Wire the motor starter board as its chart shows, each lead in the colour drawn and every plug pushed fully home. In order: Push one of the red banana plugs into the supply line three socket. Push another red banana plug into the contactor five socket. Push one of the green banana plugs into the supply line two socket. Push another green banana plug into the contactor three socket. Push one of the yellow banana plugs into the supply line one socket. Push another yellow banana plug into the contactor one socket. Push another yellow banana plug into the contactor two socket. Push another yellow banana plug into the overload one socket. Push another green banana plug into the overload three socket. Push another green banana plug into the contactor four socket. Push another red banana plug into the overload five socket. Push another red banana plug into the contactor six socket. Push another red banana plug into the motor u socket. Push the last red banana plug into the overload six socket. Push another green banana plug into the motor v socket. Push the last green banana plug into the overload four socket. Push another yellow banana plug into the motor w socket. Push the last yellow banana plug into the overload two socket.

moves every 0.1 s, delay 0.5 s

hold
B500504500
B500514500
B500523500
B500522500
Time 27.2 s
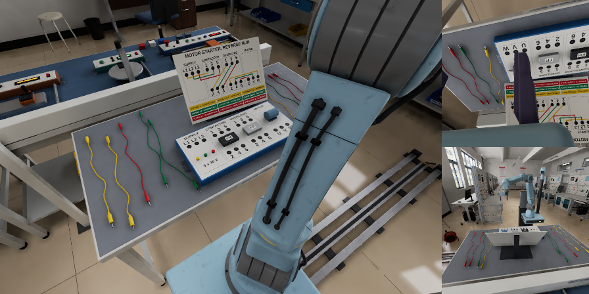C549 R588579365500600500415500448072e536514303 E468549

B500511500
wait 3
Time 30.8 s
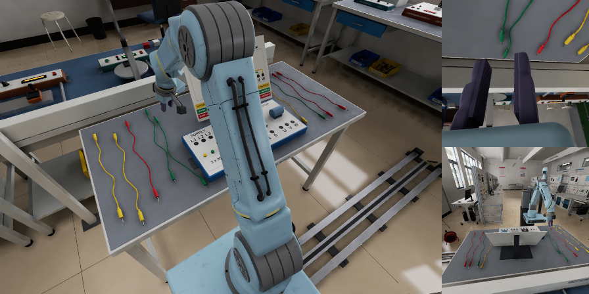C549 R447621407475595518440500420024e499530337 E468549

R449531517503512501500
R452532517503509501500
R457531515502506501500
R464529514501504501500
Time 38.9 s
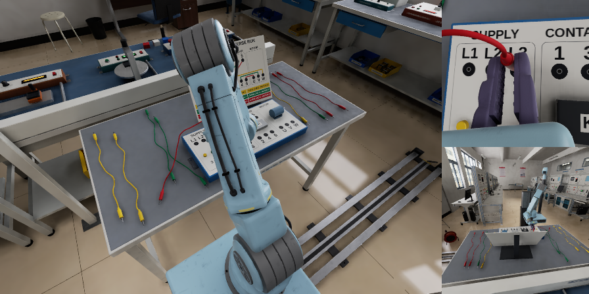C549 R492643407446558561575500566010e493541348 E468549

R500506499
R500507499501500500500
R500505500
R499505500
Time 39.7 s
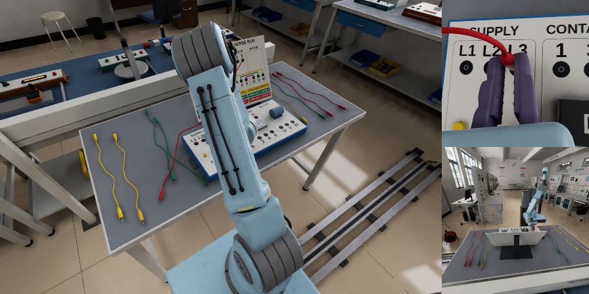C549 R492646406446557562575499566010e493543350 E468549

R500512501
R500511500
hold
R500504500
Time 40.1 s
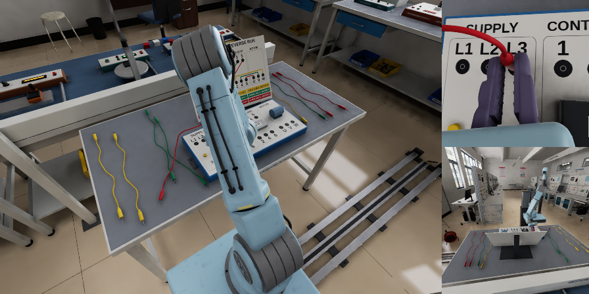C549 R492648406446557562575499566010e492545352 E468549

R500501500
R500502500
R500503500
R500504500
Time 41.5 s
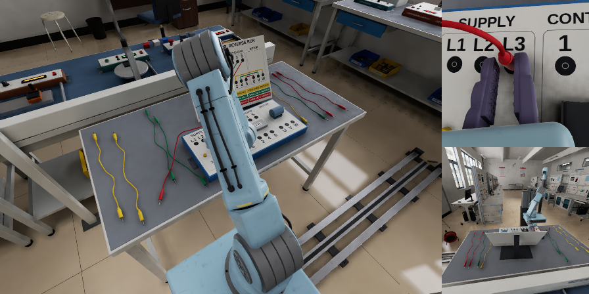C549 R492652406446557562575499566018e491548355 E468549

R509475477497498499500
R503465469493493495500
R494464466490489490500
R487473468487487486500
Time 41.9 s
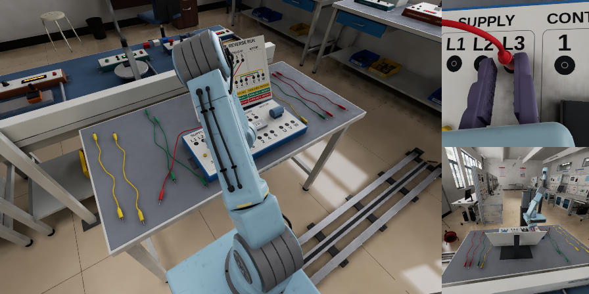C549 R492651406446557562575499566018e492548354 E468549

R481482472485488483505
R480488476486491483500
R480492478488493484500
R480495480489494484500
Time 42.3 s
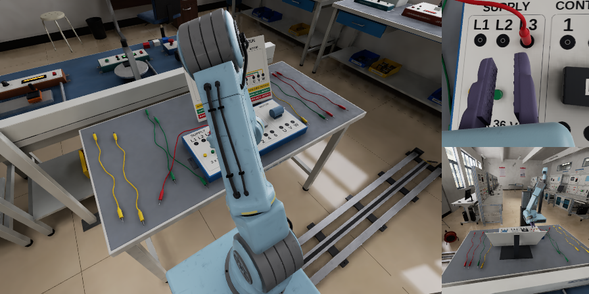C549 R495639395445563554570500571018e497536344 E468549

R481498481490498485500
R481501481490503486500
R481503481490506486500
R480504481489509486500e459511479
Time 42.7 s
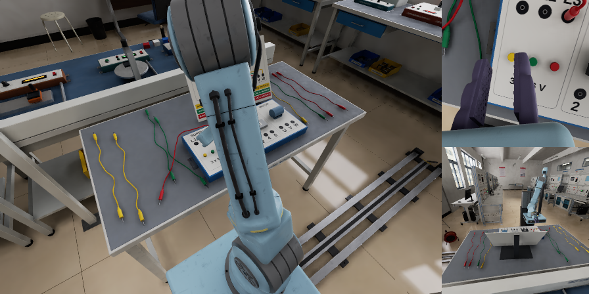C549 R487632384455584531559501581023e499523323 E468549

R480505480488515486500e450517478
R479507479487520485500
R480510479486523487500
R481512480485526489500
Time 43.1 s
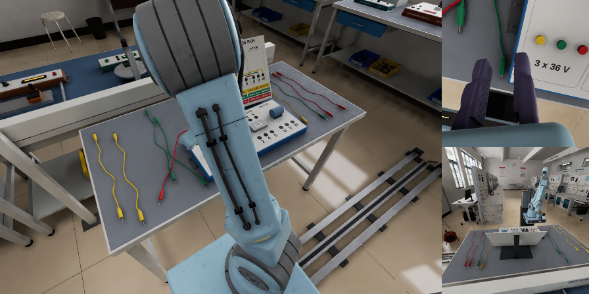C549 R479631375475595517558501581023e493521313 E468549

R483513482484527491500
R483515483484528492500
R484518484484527494500
R484522484485527496500
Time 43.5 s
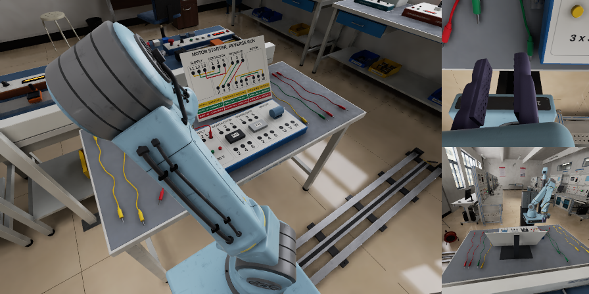C549 R470634367497600503575500566023e473528304 E468549

R485528485487524499500
R486531486489519500500
R489529489493512500500
R493521494
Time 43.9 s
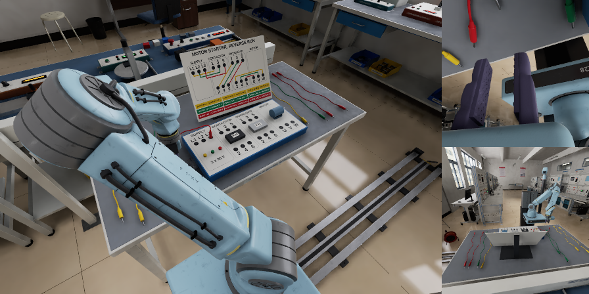C549 R462640359507597478595500530023e457540303 E468549

R497511497
hold
hold
R496503492494500501500
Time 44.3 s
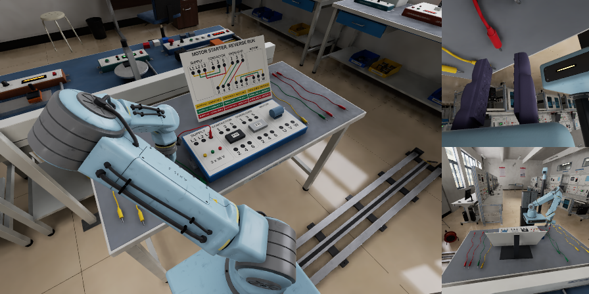C549 R456652352499592460600500498023e448551310 E468549

R492508484487500501500
R492513483485500500500
R494516486486500500500
R495515491
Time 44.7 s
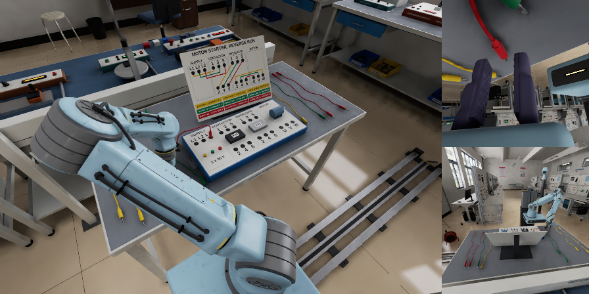C549 R455656351498591459600500496023e445556311 E468549

R498511496497500500500
R499506498
hold
hold
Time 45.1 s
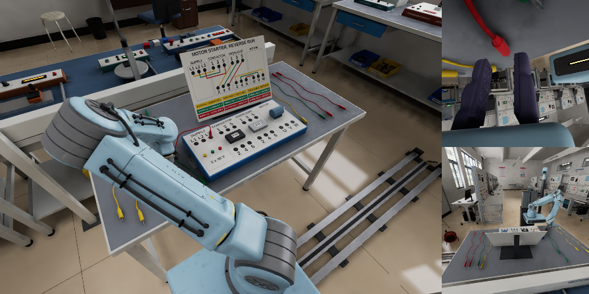C549 R452660345498583444600500496023e445559316 E468549

R500500499500500501476
hold
hold
hold
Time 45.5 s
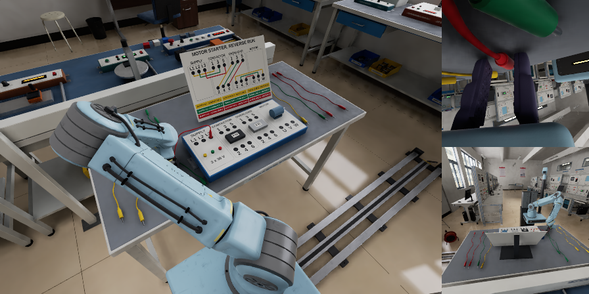C549 R451664343498580440600500496023e443564319 E468549

hold
hold
hold
hold
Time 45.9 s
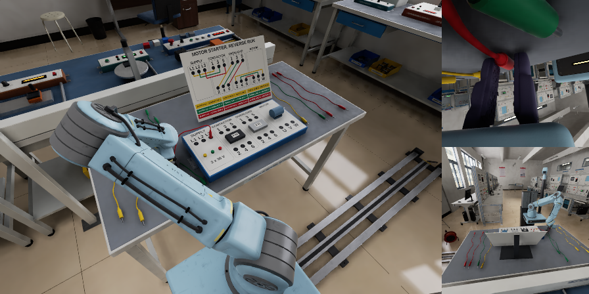C549 R451664343497580440600501496016e443563319 E468549

R502485503501500500500
R506469507502500499500
R514459515506498500500
R521458524511496500500
R527463531517493500500
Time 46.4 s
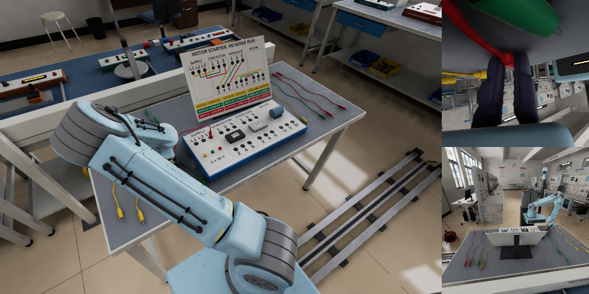C549 R451664343497580440600501496010e443563319 E468549

R530470535523491500500
R532476538526490501500
R533481539527490502500
R534486540528490504500
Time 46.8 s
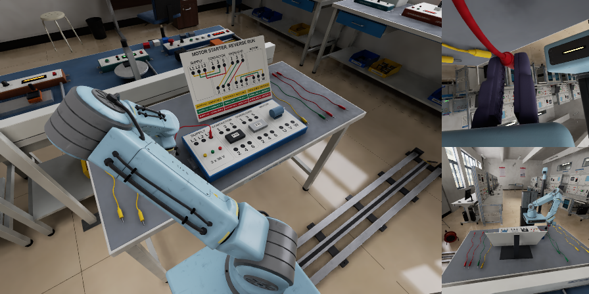C549 R456651348498584445600501498010e448555317 E468549

R535489541528489505500e526478500
R536492542528489506500e534477509
R534494541526490506500e541477516
R528496534522492506500e542480518
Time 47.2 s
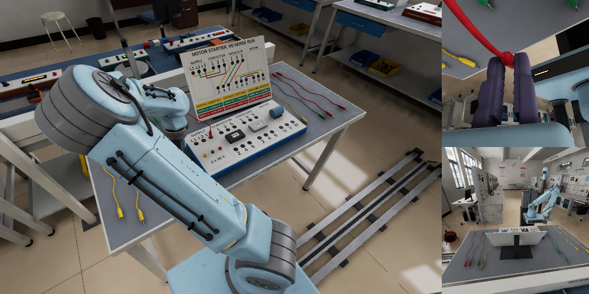C549 R469638363502597476599501511010e456543310 E468549

R522497526517494505500e539485517
R518498521514495504500
R517499520513495505500
R517499520512495505500
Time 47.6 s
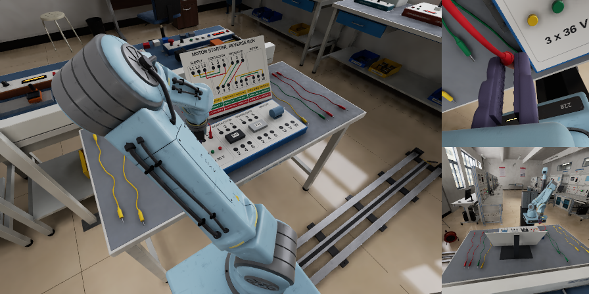C549 R483634381495599515596501527010e467533310 E468549

R516499519511495505500
R515500519511495505500
R516501519512496505500e499510520
R520502524514495506500
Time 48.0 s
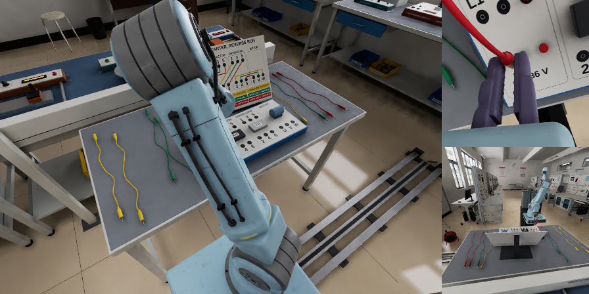C549 R493633392485591538593500536010e484527318 E468549

R527504534517493508500
R533509540517493509500
R532516537513494507500
R524520528508496504500
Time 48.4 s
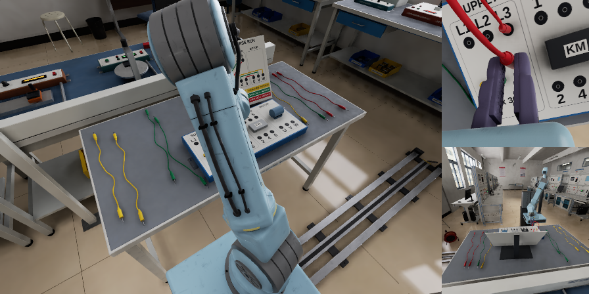C549 R500633400475582551591501542010e492526326 E468549

R516521518
R508517509
R503509503
hold
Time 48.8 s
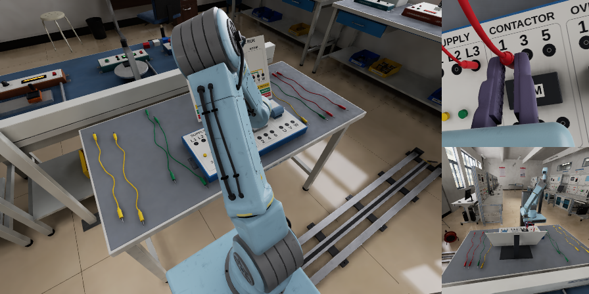C549 R510635413463568564587501549010e495536342 E468549

hold
hold
hold
R499502500
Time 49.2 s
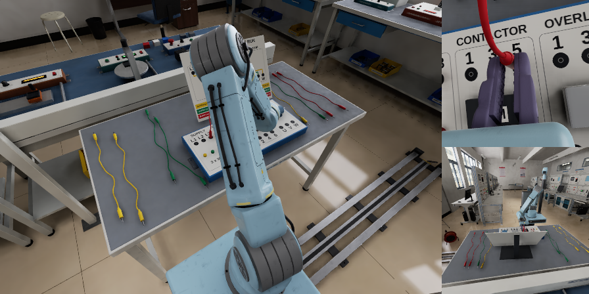C549 R518644421459562567585500552010e500546356 E468549

R499505501501500500500
R500506501
R500505500
R500505500
R500506500
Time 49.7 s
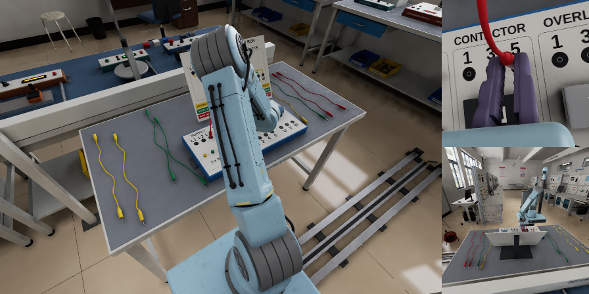C549 R518644421459562567585500552010e500547357 E468549

R500508500
R500509500
R500511500
R500513500
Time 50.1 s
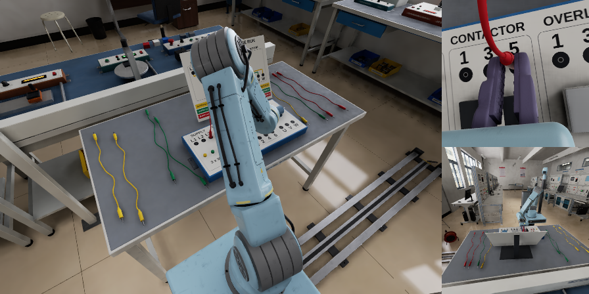C549 R518646422459561568585500552010e500548358 E468549

R500510499
R500509500
R500503500
R500500500
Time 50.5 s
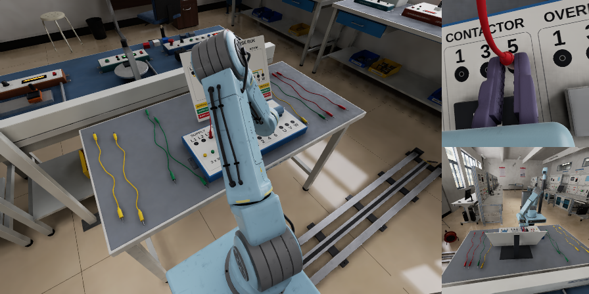C549 R518648422459561568585500552010e500550360 E468549

R500501500
R500503500
hold
hold
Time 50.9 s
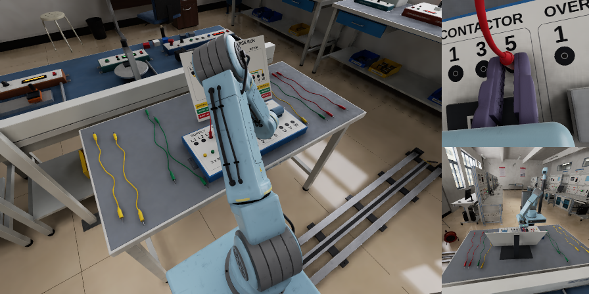C549 R518651422458560568585500552010e500553362 E468549

R500503500499500500510
R500503500499500500508
hold
hold
R500499499
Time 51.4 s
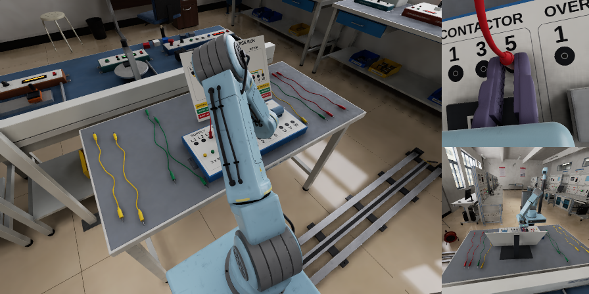C549 R518651422458560568585500552010e500553362 E468549

R502498499
R505493495
R509484488
R510470484500499500500
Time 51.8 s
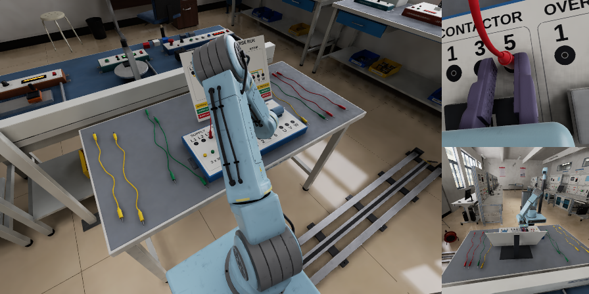C549 R518652422458561567585500552018e500553362 E468549

R511456483499496499500
R509447485497492498500
R505441489495487497500
R500442494494483495505e512469461
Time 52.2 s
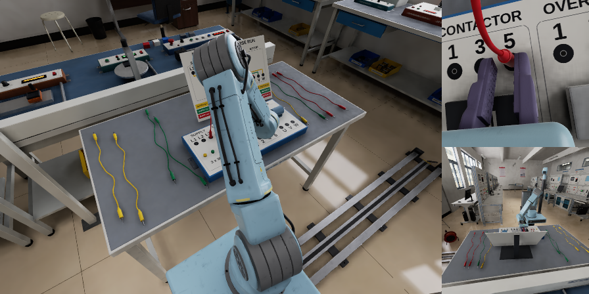C549 R519650421458561567585500552018e501552361 E468549

R495446498493479494500
R490450501493476492500
R485455504493475491500
R476460507493473489500
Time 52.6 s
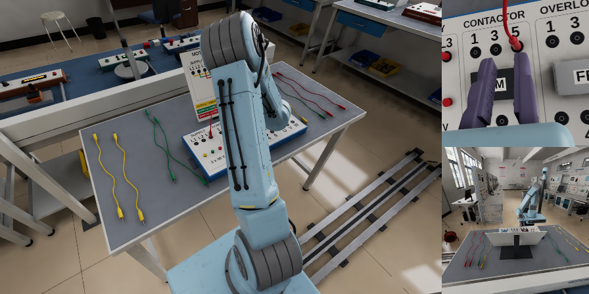C549 R523633414455563564582500557018e507537349 E468549

R467469511495472489500
R460476513496472489500
R457484513497472488500
R454489514498472488500
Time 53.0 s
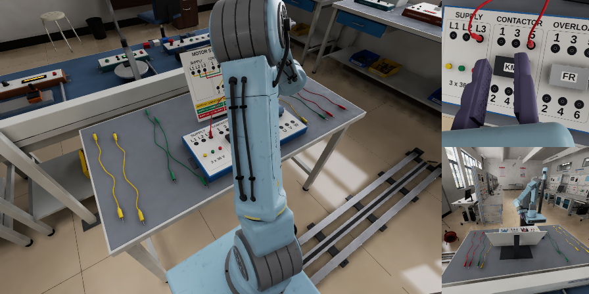C549 R522613412446571546566500576023e512526335 E468549

R454494515500472488500
R454498514501472488500
R454501514502473488500
R454503514504473489500
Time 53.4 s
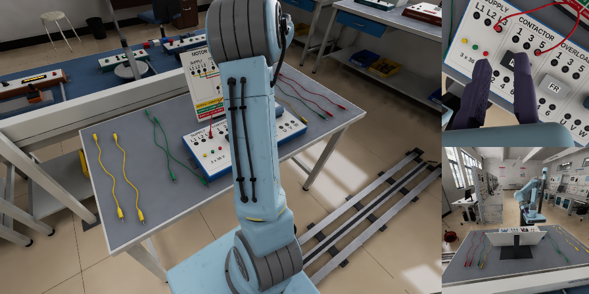C549 R509596416447583514526500597023e509527336 E468549

R453506514505472489500
R455508513506473490500
R455510513507473490500
R456512513508473491500
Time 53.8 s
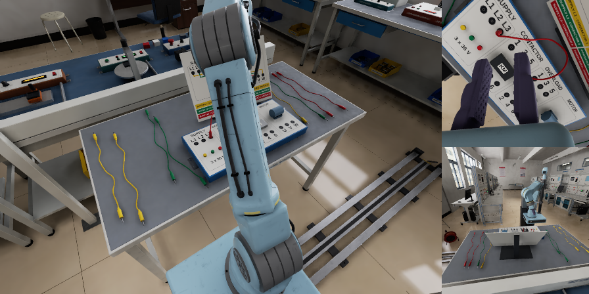C549 R489592422462592493483500599023e501535345 E468549

R455515513509472492500
R457518513510472493500
R459519512511473494500
R460522512512473495500
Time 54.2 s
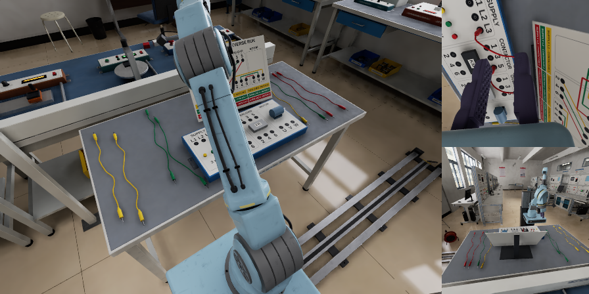C549 R469594428482598488445500583023e491547354 E468549

R461525511512473496500
R464527510512473498500
R466532510512472499500
R468534509512473500500
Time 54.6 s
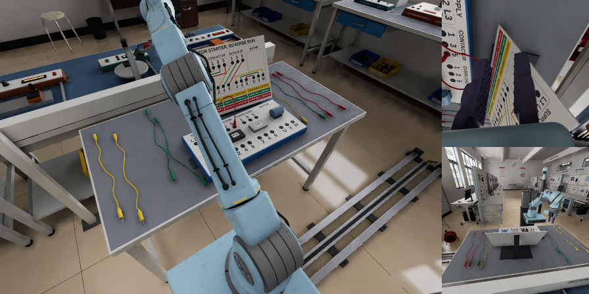C549 R450601434499600497416500554023e480563360 E468549

R469539509512474502500
R471544508512476503500
R474549507510480503500
R476552506508484503500
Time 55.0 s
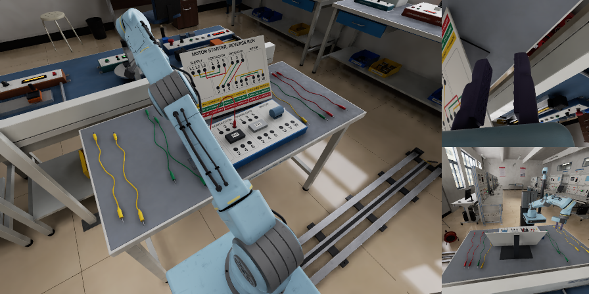C549 R433611439503599515401500515023e471573360 E468549

R481550506505489502500
R485545505503493502500
R490535504
R494525502
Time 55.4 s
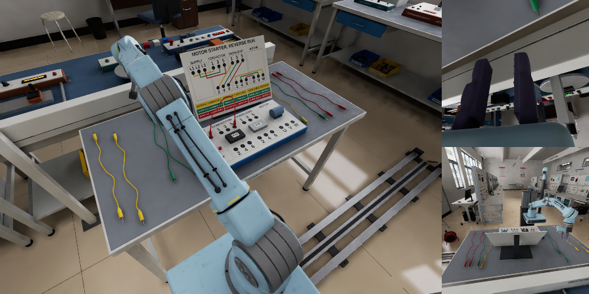C549 R421626442494596529402500480023e466574357 E468549

R498512501
R500503500
hold
hold
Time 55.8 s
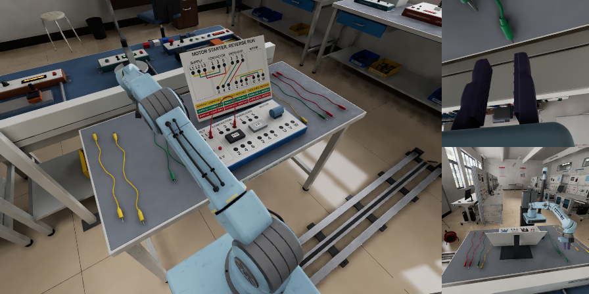C549 R411649445484592536410500457023e463585360 E468549

R499505510506500503500
R499509518511500505500
R500515519511500505500
R499516516511500505500
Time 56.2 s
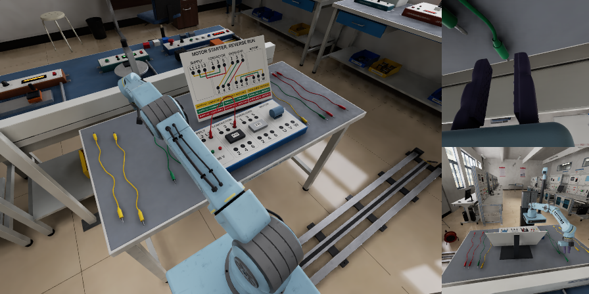C549 R409656445483592536410500457023e462590361 E468549

R499515511507500503500
R500512505
R501507502
hold
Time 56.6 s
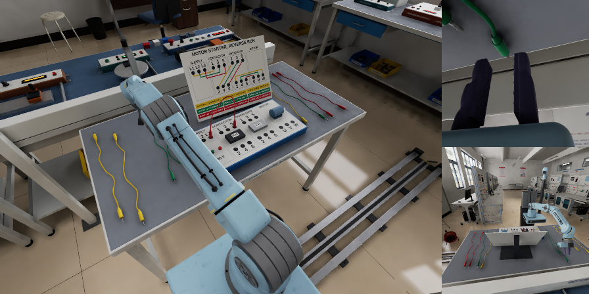C549 R409658449479588543410500457023e463590361 E468549

R499500500
R499500500500500500476
hold
hold
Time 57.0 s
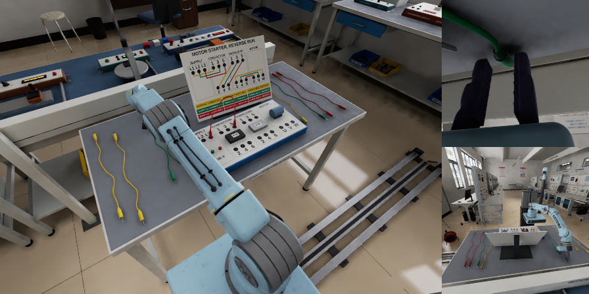C549 R409664454476582552410500457023e463595362 E468549

hold
hold
hold
hold
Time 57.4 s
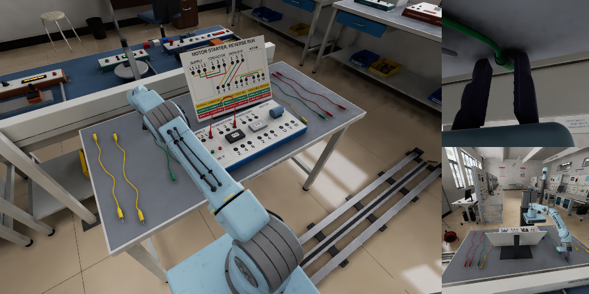C549 R408664454476582552410500457021e463595363 E468549

hold
R502485497
R504469493499502500500
R509454485496507499500
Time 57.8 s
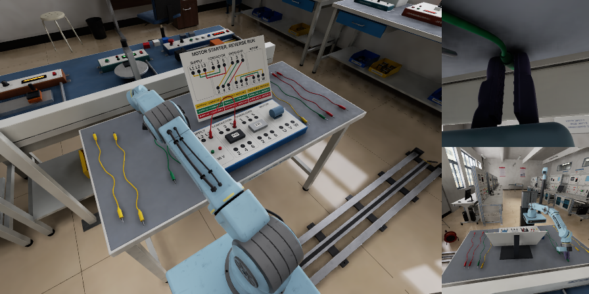C549 R408664454476582552410500457010e463595363 E468549

R513454478493513497500
R516454473490519496500
R517460472486524496500
R517469474484527498500
R517473474484529499500
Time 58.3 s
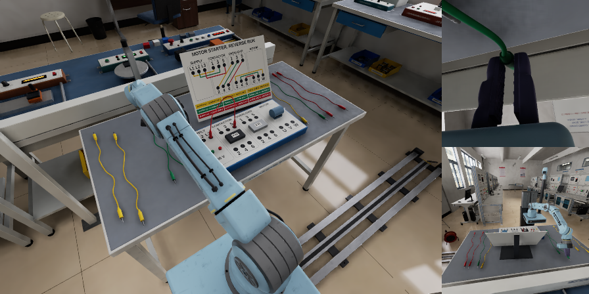C549 R410656452477582552409500459010e463589361 E468549

R516476474484528500500
R516479473484528502500
R518481473484528504500
R519482471484528506500
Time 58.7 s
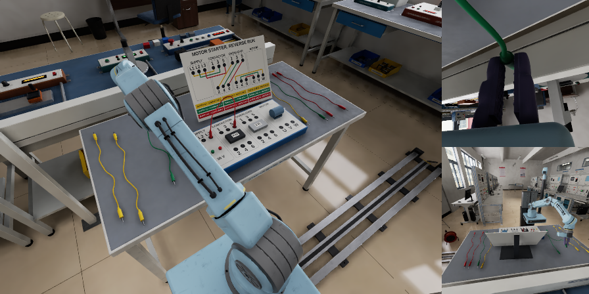C549 R416637441494591541401499488010e461573352 E468549

R520484471485529507500e509476490
R520485470486529508500
R520487469487529510500
R522489469488528511500
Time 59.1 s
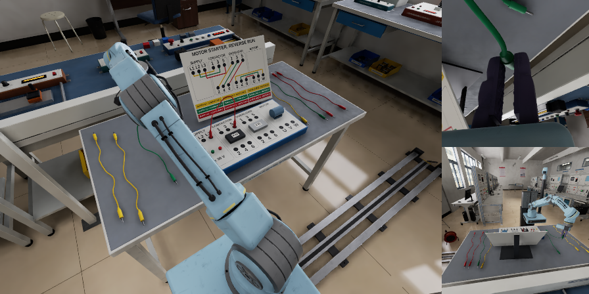C549 R424627429505598520405499530010e461568349 E468549

R523490469490528512500
R523491470491528513500
R525492470492528514500
R527493472494528515500
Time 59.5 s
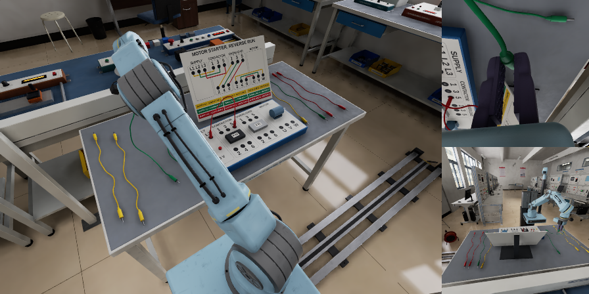C549 R431621418499600500423499563010e465557345 E468549

R529494475496528515500
R533495479498528515500
R536496486500528515500
R538497492501528516500
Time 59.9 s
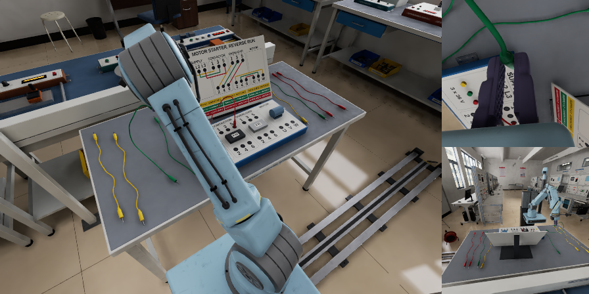C549 R442617404475596490461499592010e474542336 E468549

R538499500502527516500
R537502508504528515500
R537506514506528514500
R534511517507526513500e503503508
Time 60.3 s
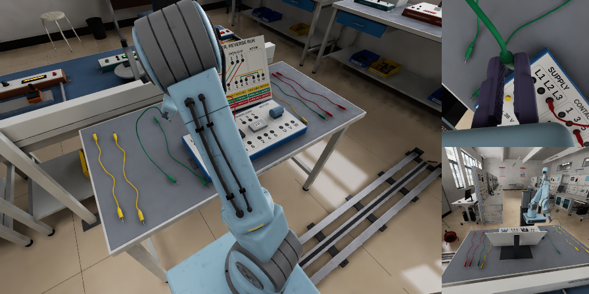C549 R455614394452588502502499600010e487528325 E468549

R529524517507524511500e484513520
R522536514507521509500e472523531
R515543510506516506500
R509548506505510503500
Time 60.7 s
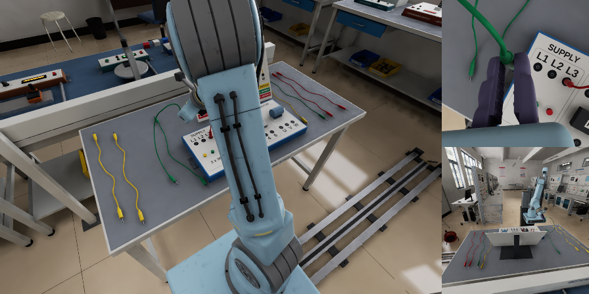C549 R469614394439576525538500592010e499521320 E468549

R503542503503505502500
R500533501
R500520500
hold
